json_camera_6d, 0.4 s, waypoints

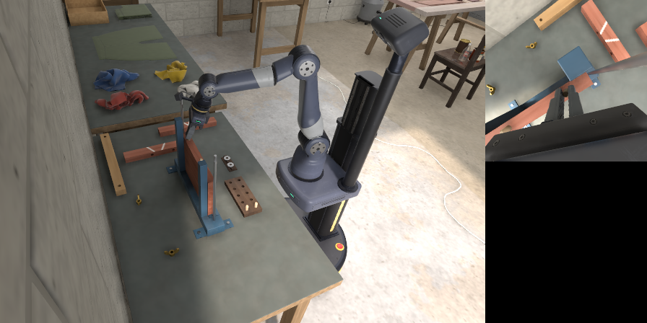R -208 -105 1274, -40 71 58, -14 -67 73, 11. Base. Camera 1789, 7 -74 -67
{"arm": {"position": [-0.208, -0.105, 1.274], "rotation": [-0.903, -0.212, -0.373, -0.142, -0.672, 0.727], "gripper": 0.011}, "base": [0.000, 0.000, 0.000]}

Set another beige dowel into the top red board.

{"arm": {"position": [-0.209, -0.098, 1.279], "rotation": [-0.903, -0.213, -0.374, -0.143, -0.672, 0.727], "gripper": 0.000}, "base": [0.000, 0.000, 0.000]}
